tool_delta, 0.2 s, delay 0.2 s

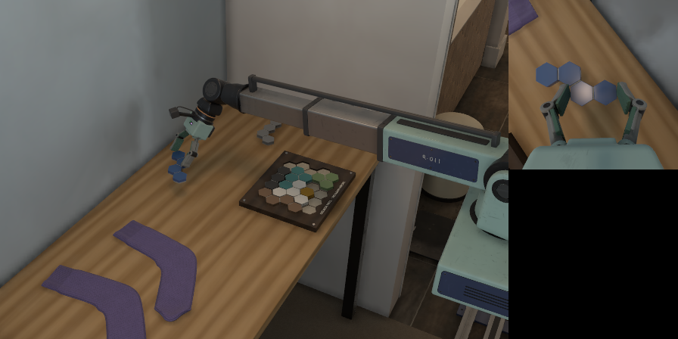R -215 1122 1600, -51 82 -25, -45 0 90, 77. Base. Camera 1194, 0 59 81, 100 0 0

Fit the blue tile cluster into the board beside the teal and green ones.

R419458430524500466488
